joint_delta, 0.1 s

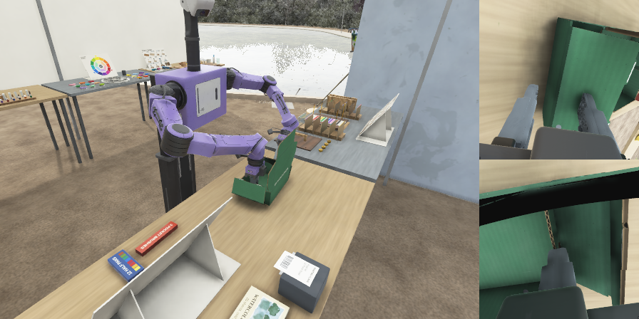R joints 77 43 80 106 -78 -90 92, 449 -138 853, 0 0 -100, 1 -100 0, 0. L joints 71 62 81 105 -53 -51 36, 448 151 859, 0 -64 -76, -1 -76 64, 48. Torso joints 793. Base. Camera 833 -1007 1514, -41 77 -48, 88 48 3

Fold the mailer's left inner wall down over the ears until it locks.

R491495498484492508491500 L498449497497457534544500 T499
